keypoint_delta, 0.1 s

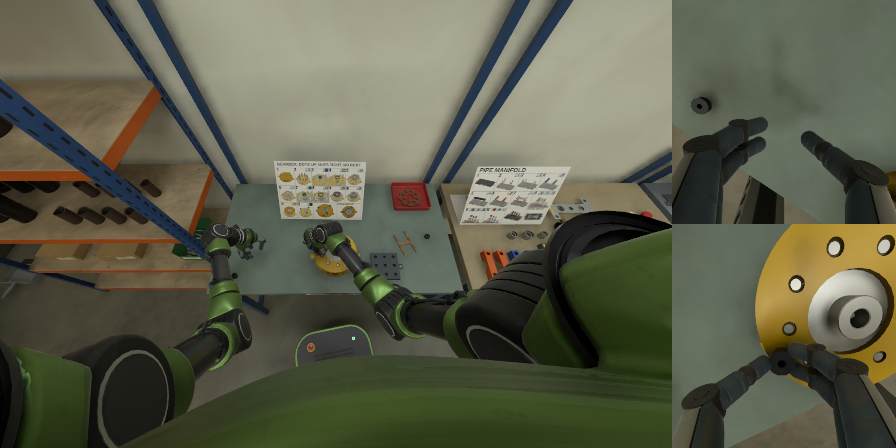R -83 922 393, 2 100 -1, 90 -2 -44, 17, tips 0 -21 144, 12 12 146, -12 12 146. L -352 909 383, 0 100 0, 79 0 61, 35, tips 0 26 145, 12 -25 147, -12 -26 147. Base. Head -11 60. Camera 1827, 0 87 50, 100 0 0

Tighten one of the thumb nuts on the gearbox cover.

R501499498510498503482500504t500499500i500501500m500501500 L500500500497500497504500503t500500500i500500500m500500500 B500500500
